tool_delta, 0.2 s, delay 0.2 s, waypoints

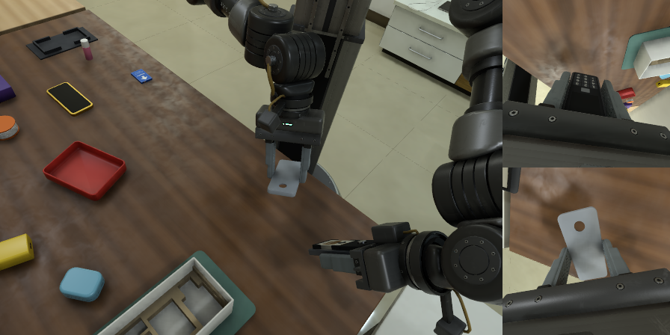R 114 486 398, 9 93 -35, -95 19 26, 49. L 182 460 223, -40 82 41, -89 -24 -39, 49. Base. Camera 588, 7 77 64, 100 -10 0

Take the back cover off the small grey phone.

R445539555470471552490 L500501500500500500490 B500500500
